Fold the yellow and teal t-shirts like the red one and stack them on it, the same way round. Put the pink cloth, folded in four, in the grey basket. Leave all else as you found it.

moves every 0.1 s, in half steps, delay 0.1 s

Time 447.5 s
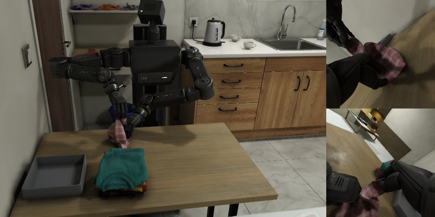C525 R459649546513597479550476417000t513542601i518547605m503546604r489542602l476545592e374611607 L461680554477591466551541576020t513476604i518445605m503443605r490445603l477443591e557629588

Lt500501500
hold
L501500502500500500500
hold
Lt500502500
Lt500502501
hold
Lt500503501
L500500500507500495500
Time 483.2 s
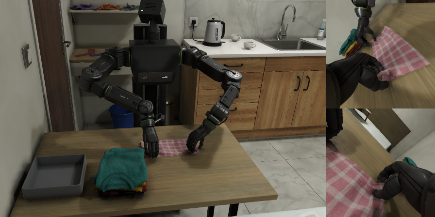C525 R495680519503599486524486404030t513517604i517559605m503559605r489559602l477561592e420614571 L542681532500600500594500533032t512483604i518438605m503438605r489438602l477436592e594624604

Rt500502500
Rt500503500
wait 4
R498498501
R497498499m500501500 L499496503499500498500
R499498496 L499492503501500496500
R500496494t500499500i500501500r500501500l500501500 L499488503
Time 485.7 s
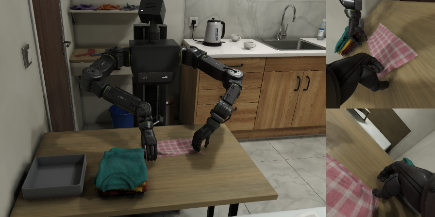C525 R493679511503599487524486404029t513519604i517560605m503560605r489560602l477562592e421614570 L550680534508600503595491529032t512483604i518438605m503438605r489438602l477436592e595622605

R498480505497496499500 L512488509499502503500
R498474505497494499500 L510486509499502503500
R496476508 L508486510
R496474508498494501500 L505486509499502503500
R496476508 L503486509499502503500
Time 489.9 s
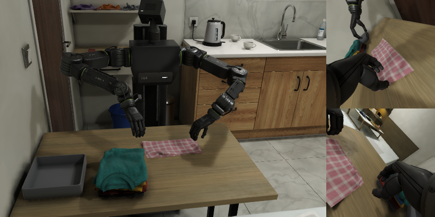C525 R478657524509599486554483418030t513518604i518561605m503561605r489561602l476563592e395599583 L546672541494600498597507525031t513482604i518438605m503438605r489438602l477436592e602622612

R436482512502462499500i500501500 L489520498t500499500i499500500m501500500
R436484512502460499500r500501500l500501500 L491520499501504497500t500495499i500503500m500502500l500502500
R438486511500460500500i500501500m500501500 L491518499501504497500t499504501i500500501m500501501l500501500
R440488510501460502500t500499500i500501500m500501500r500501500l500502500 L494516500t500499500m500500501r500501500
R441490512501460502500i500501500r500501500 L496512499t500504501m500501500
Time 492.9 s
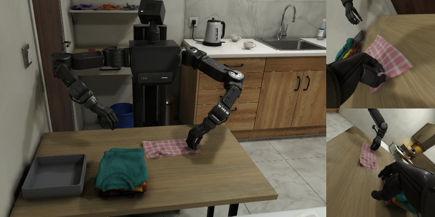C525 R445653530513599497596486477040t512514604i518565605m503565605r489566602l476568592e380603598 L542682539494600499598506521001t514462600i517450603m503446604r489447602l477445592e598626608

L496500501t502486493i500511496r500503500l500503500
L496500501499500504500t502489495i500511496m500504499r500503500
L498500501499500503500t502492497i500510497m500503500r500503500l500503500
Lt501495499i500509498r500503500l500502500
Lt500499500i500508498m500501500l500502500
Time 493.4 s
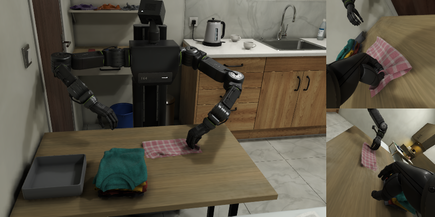C525 R445653530513599497596486477040t512514604i518565605m503565605r489566602l476568592e380603598 L541682539492600499597508521000t514459599i518448604m503451603r489451602l477449592e598627608

Lt500502502i500506499m500500501r500502500l500502500
Lt499504502i499505499r500502500l500502500
Lt499506503i499503500m500499501
Lt499505502l500502500
Lt500505502i500501500r500501500
hold
Lt500503501
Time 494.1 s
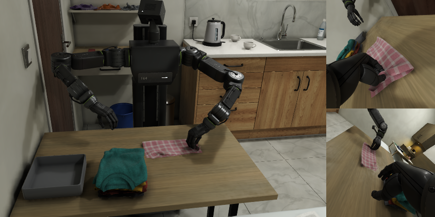C525 R445653530513599497596486477040t512514604i518565605m503565605r489566602l476568592e380603598 L541682539492600498597509521002t513465603i517451605m503450605r489454602l477453592e598627608

Lt500504501i500499500
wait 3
Lt500504502
L501502502499500498500
L501500504501500491500t500506502i500498501m500498501r500497500l500497500
L503500503503500484500t500509502i500496501m500497501r500493500l500494500
L503500503504500480500t500512501i500494500m500494500r501493499l500491500
L505500502504500480500t500509501i500497500m500497500r500494500l500494500
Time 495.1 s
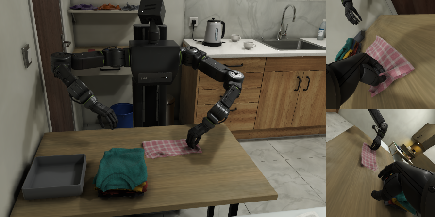C525 R445653530513599497596486477040t512514604i518565605m503565605r489566602l476568592e380603598 L541681539496600499598504521007t513468604i517449605m503448605r489450602l477449592e598626608

L505500502503500484500t500512500i500493500m500493500r500492500l500492500
L505500502t500507500m501496500r500496500l500496500
L505500502t500506500i500492500m501493500r500494500l500494500
L505500502t500502500i501492500
L505502502499500504500m500495501
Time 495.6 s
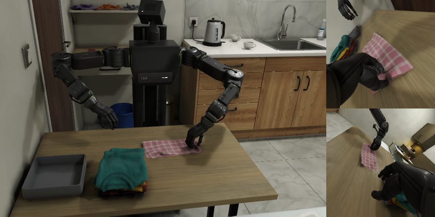C525 R445653530513599497596486477040t512514604i518565605m503565605r489566602l476568592e380603598 L542681540504600501598495521027t513481604i517442605m504441605r490441602l477439592e597623606

L505502502498500511500i500495501
L503504503497500516500
L503504503496500518500i500498501
Lm499499501
Li500500501m499500501
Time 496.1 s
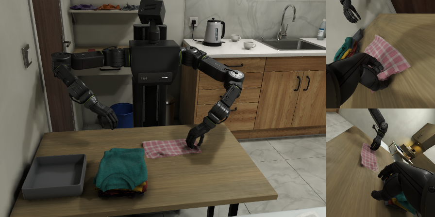C525 R445653530513599497596486477040t512514604i518565605m503565605r489566602l476568592e380603598 L543681540497600499598503521032t513481604i518437606m504438605r490440602l477438592e598625608

Li500503500m500502500
Li500504500
Li500503499m500502499
Lt500499501
Lt500498501i500502500m500502500r500502500l500502500
L499506503499500503500t500496500i500503500m500501500r500504500l500504500
L496506501t501488497i500508499m500504499r500503500l500503500
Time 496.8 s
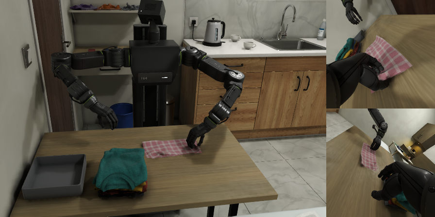C525 R445653530513599497596486477040t512514604i518565605m503565605r489566602l476568592e380603598 L543681540495600499598505521029t513481605i518440605m503440605r490440602l477438592e598626609

L496506501499500504500t502479494i499512497m500507498
L494506500498500507500r500502500l500502500
L496502499498500507500t502481493i499511497m500507499r500506500l500507500
L496500501498500507500t501487495m500505499r500507500l500507500
L499500503499500509500t501491496r500506500l500506500
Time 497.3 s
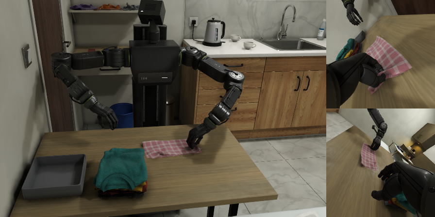C525 R445653530513599497596486477040t512514604i518565605m503565605r489566602l476568592e380603598 L542682539492600498597508521001t514464600i517452603m503448603r490445602l477443592e598627609

L499502503499500509500t500493498m500502500r500505500l500505500
Lt500498500i500505499m500501501r500504500
R501500502 Lt499502501i501503500m500500501l500503500
Lt499504502i501502500r500503500l500502500
L498502501t499505502l500502500
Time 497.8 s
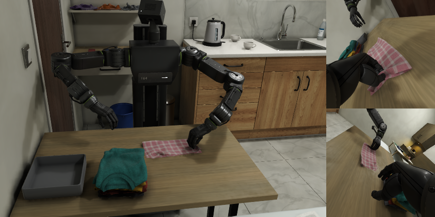C525 R445653530513599497596486477040t512514604i518565605m503565605r489566602l476568592e380603598 L542682539488599498597513521000t514464601i517452604m503451604r490453602l476451592e599628610

Lt499505502i500500501m500499501
Lt499505502i500499501
Lt499503501i500501500m500500501
L499502503r500501500l500501500
Lt500500501i500502500m500501500
L496502501t500494498i500505498m500503499
Lt501490496i499507497m500504498r500501500
Lt501491497i499507498m500504499r500501500l500501500
Lt500493497i499506498m500502499
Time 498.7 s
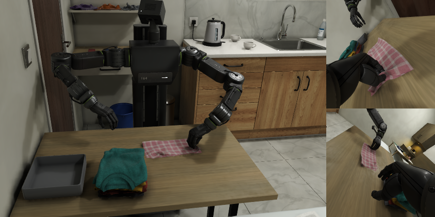C525 R445653530513599497596486477040t512514604i518565605m503565605r489566602l476568592e380603598 L541682539488599498597513521000t514465602i518453605m503452604r490456602l476454592e598628609

Lt501488495i500509497m501503499r500501500
Lt503478489i500514494m501506497r500501500l501501500
Lt503476487i499516493m501507497
hold
Lt502476487m500507497r500501500l500501500
Li493513494l500502500
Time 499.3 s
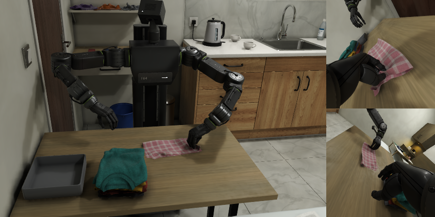C525 R445653530513599497596486477040t512514604i518565605m503565605r489566602l476568592e380603598 L541682539487599498597513521000t514462601i523456604m504455603r490457602l477455592e598629609

Lm500507497r500502500
Li493514494
Lt504479488i496516493
hold
Lt504478487l500501500
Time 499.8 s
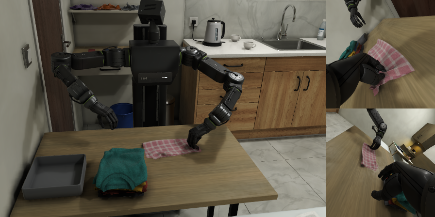C525 R445653530513599497596486477040t512514604i518565605m503565605r489566602l476568592e380603598 L541682539487599498597513521000t513461601i520455605m503455604r489459602l477457592e598629609

L501504502i498518491r500501500
Lm501508497
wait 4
L499502503
L499498503
L499494503
L497488503
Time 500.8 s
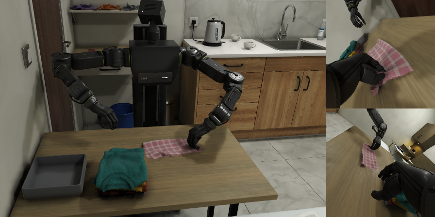C525 R445653530513599497596486477040t512514604i518565605m503565605r489566602l476568592e380603598 L541682539487599498597513521000t513461601i519454606m504454604r490460602l477458592e598628609

L496482501
L494476500499500498500
L494474500e500480494
L492474501
L492474501
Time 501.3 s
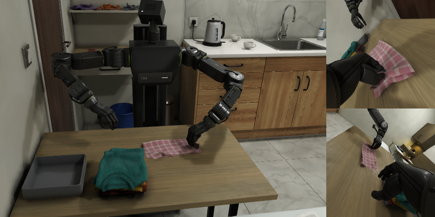C525 R445653530513599497596486477040t512514604i518565605m503565605r489566602l476568592e380603598 L540679539488599498597512521000t513461601i519454606m504454605r490460602l477458592e598627609

L489474500
L489476500
L487478500
L487480500
L489482500
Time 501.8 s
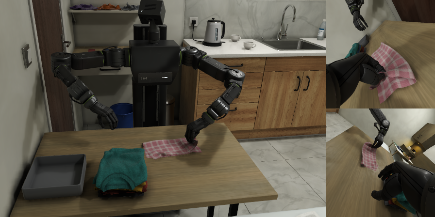C525 R445653530513599497596486477040t512514604i518565605m503565605r489566602l476568592e380603598 L538674539488599498597512521000t513461601i519454606m504454605r490460602l477458592e598624608

L489484500
hold
L494492502
hold
hold
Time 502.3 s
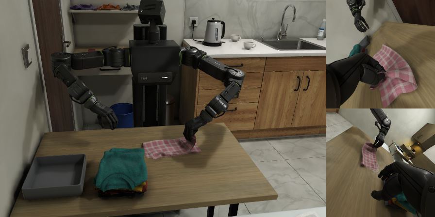C525 R445653530513599497596486477040t512514604i518565605m503565605r489566602l476568592e380603598 L536671538488599498597512521000t513461601i519454606m504454605r490460602l477458592e598623607

L501498502
hold
hold
hold
hold
hold
L503498501
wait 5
L501500502
L501502504
L503506503
L506508504499500498500
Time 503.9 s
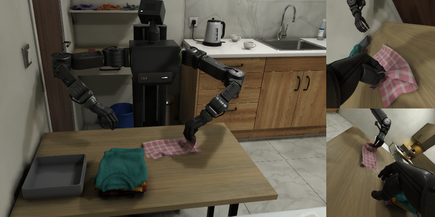C525 R445653530513599497596486477040t512514604i518565605m503565605r489566602l476568592e380603598 L536671538488599498597512521000t513461601i519454606m504454605r490460602l477458592e598623607

L508512504
L508516504501500496500
L510520503
L508522504501500496500
L508522504501500496500
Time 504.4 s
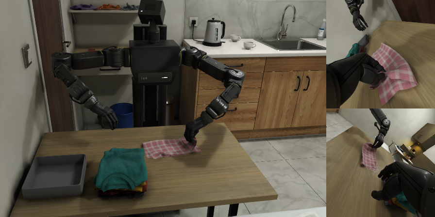C525 R445653530513599497596486477040t512514604i518565605m503565605r489566602l476568592e380603598 L537674538490599498597510521000t513461601i519454606m504454605r490460602l477458592e598624607

L508522504501500496500
L506522504502500493500
L505522502502500493500
L503518503502500493500
L503516503500500494500
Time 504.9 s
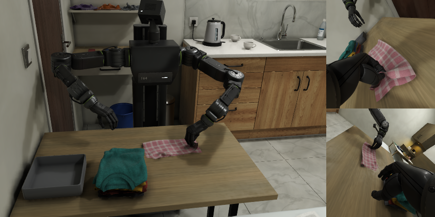C525 R445653530513599497596486477040t512514604i518565605m503565605r489566602l476568592e380603598 L539678539494600499598507521000t513461601i519454606m504454605r490460602l477458592e597625607

hold
L501506504501500496500t504479488i497518491
L501502502502500495500t503485493i498514494m500506498r500498500l499498500
L503500501501500491500t501499500i498504498m500501500r500494500l499494500
L504498501502500487500t500510503i498497499m499496500r500492500l499492500
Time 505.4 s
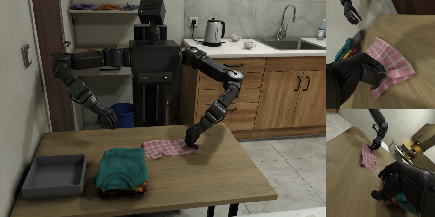C525 R445653530513599497596486477040t512514604i518565605m503565605r489566602l476568592e380603598 L539681539497600500598503521000t513461601i520454606m504454605r490460602l477458592e597625607

L505498502503500484500t500510503i498498499m500497500
L506498504503500484500t500515503i498494499m500493500r500493500l500493500
L506498504504500486500t500507501i499497500m500497500
L505496502502500489500t500507500i500494500m500494500r500492500l501493500
L506496504501500491500t500501500i501498501m500498500r500496500l501496500
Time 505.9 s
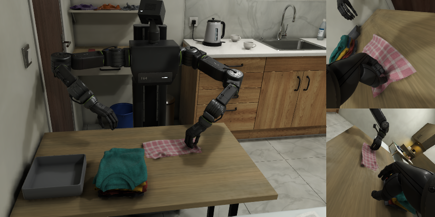C525 R445653530513599497596486477040t512514604i518565605m503565605r489566602l476568592e380603598 L540681539506600501598493521013t513474605i517448605m504448605r490450602l476448592e596623605

L508498504t500505500i500494500m500494500r500493500l500494500
L508498504i500496500e498492494
hold
Lr500499500
hold
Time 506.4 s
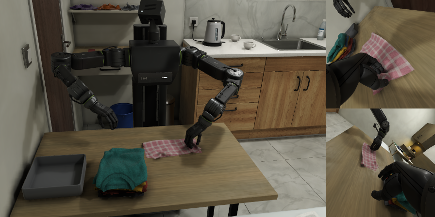C525 R445653530513599497596486477040t512514604i518565605m503565605r489566602l476568592e380603598 L541680539510599502597489521024t513479605i518443605m503442605r489441602l477441592e596621604

hold
L501498502i500499500l500499500
L501496502t500501500i500498500m500499500r500499500l500498500
L501494502499500503500
L499494503499500504500t500503500i500498500m500498500r500497500l500497500
L499492503498500507500i500498500m500498500
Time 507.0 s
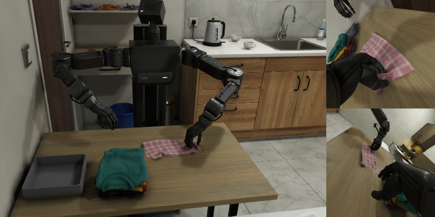C525 R445653530513599497596486477040t512514604i518565605m503565605r489566602l476568592e380603598 L541680539510599502597490521027t513480605i518441605m503441605r489441602l477439592e596621604

L498492501499500509500t500503500i500498500m500498500
L498492501498500511500t500503500i500497500m500497500r500497500l500497500
L498492501498500511500r500498500l500498500
L498494501498500511500t500504500i500497500m500496500r500496500l500496500
L499494503498500511500t500502500m500498500r500498500l500498500
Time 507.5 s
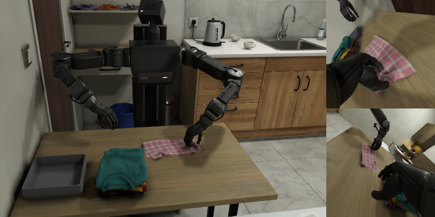C525 R445653530513599497596486477040t512514604i518565605m503565605r489566602l476568592e380603598 L541679539504600501598496521035t512484605i518437605m503437605r489437602l477435592e597622606

L501496502497500510500t500503500i500497500m500497500r500497500l500497500
L501496502499500509500
L501498502498500507500t500502500
Lm500499500
hold
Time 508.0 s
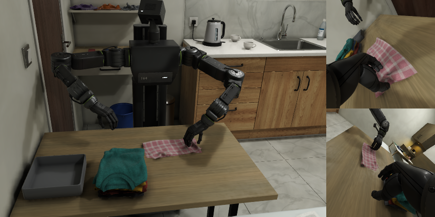C525 R445653530513599497596486477040t512514604i518565605m503565605r489566602l476568592e380603598 L540678539498600500598503521041t512487605i518434605m503434605r489433602l477432592e597623607

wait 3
L501500502
L500502500
L499504498501500502500t500499500l500501500
L499504498499500503500i500501500m500501500
L499506498i500500501m500500501r500501500
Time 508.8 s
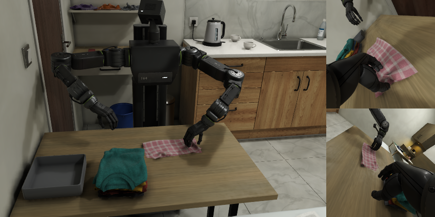C525 R445653530513599497596486477040t512514604i518565605m503565605r489566602l476568592e380603598 L540679539497600499598503521041t512487605i518434605m503433605r489433602l477432592e597624607

L499508498499500503500t501495499i500502500m500501500
L497510499499500504500t500499500i500501500m500501500
L497510499499500503500
L498508501500500500500t500502500
L498508501t500501500
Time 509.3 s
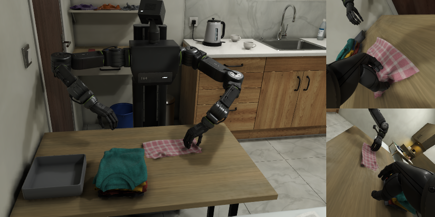C525 R445653530513599497596486477040t512514604i518565605m503565605r489566602l476568592e380603598 L540681538495600499598506521038t512486604i518435605m503434605r489434602l477432592e597626607

L499506503
L499504503
L499506503
hold
hold
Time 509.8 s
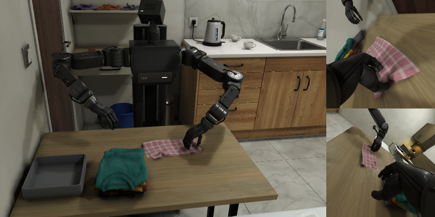C525 R445653530513599497596486477040t512514604i518565605m503565605r489566602l476568592e380603598 L539681538495600499598505521039t512487604i518435605m503435605r489434602l477432592e596626606

L499506503500500500500t501497500i500501500m500501500r500505500l500505500
L498506501t501490499i500505499m500503499r500506500l500506500
L496506501t502479496i500511498m500506499
Lt503469491i500516497m500509498r500503500l500503500
L494504502t503473490i499515496m500509498r500504500l500504500
L494500502499500503500t501486495i499509498m500508499r500506500l500506500
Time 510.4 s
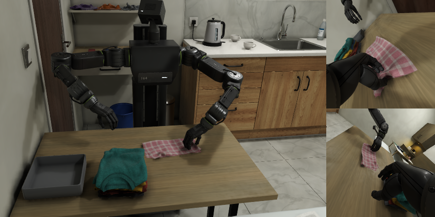C525 R445653530513599497596486477040t512514604i518565605m503565605r489566602l476568592e380603598 L539682538496600499598504521014t514469601i518445604m503440604r489440602l477438592e596626606

L494500502499500504500t500500501i500503500r500507500l500507500
Lt500503502i500502500
L496500501499500504500t499506503i500501500m500499501r500502500l500502500
L496500501t499512504i500496501m500497501r500497500l500497500
Lt498515505i501493502m500495502r500495500l500495500
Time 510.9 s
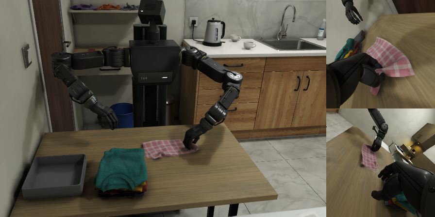C525 R445653530513599497596486477040t512514604i518565605m503565605r489566602l476568592e380603598 L538682538494600499598506521002t514463600i517450603m503448603r489448602l476446592e595627606

L498500501i501492502
Lt499511503i501494502m500496502
Lt499511502i500498501m500499501
Lt499511502
Lt499512502
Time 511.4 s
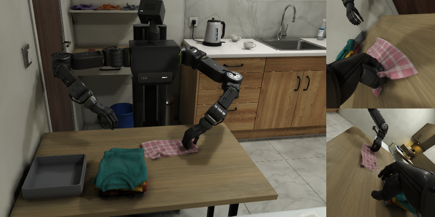C525 R445653530514599497596486477040t512514604i518565605m503565605r489566602l476568592e380603598 L537682537493600499598507521018t513473604i518442606m503442606r489443602l477441592e595627606

Lt499512502m500500499
hold
R503498501 Lt499511501
hold
Lt499510501
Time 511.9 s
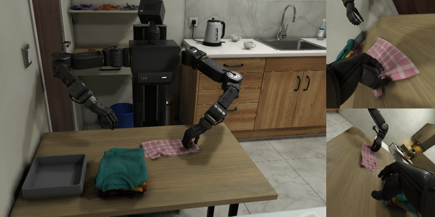C525 R445653530514599497596486477040t512514604i518565605m503565605r489566602l476568592e380603598 L537681537493600499598507521023t513478604i518442606m503443605r489443602l477441592e595627606

hold
hold
L503506503499500503500t500503501i500502500m500501501r500501500l500501500
Lt500497499i500504499m500501500r500503500l500503500
L501506502499500504500t501485496i500509497m500503499
L498506501498500507500t502480494i499511496m500505498r500504500l500504500
